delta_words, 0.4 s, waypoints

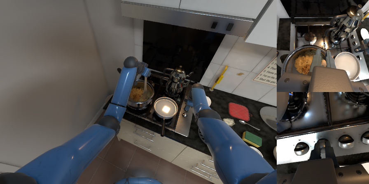R 385 824 530, 0 100 -1, 41 1 91, 16. L 62 546 621, 44 74 52, 77 -1 -64, 14. Base. Head 0 50. Camera 911, 0 77 64, 100 0 0

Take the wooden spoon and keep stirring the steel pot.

R right 2 away 1 tipaway 0 close 16 L right 1 away 1 tipaway 0 close 13 B500500500 E501500
